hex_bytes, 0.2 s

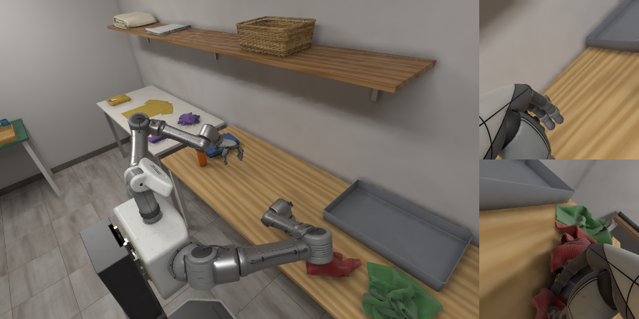R 210 1110 796, 5 100 -5, 80 -7 -60, 19, tips 17 38 131, 24 71 134, 6 76 133, -11 77 131. L -115 853 1184, 0 100 0, -90 0 -43, 69, tips 12 -8 134, 25 -93 135, 7 -93 135, -12 -94 131. Base. Camera 1131, -5 58 81, 100 9 0

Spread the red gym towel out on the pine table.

8088148067E580E7FFFFF80B84F7E27FC7C17EC8017CD7F68017D280180080080080080080054B800800800800800800800800800800800800800800800
